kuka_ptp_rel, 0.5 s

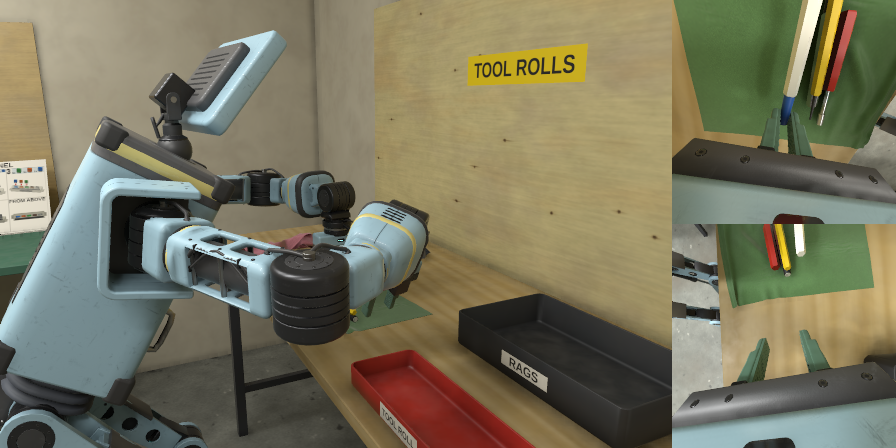R joints 113 69 -79 114 108 -74 -57, 461 -263 96, 1 47 -88, 99 14 8, 44. L joints 115 16 -85 94 84 -94 -13, 497 23 52, 0 -1 -100, -100 1 0, 12. Torso joints 346. Base. Camera 11 -1136 501, 37 90 -24, 92 -39 -2

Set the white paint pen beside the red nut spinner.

L: PTP_REL {A1 -0.44, A2 2.63, A3 0.89, A4 8.70, A5 0.67, A6 -1.49, A7 9.73}
L: GRIP(9.1)
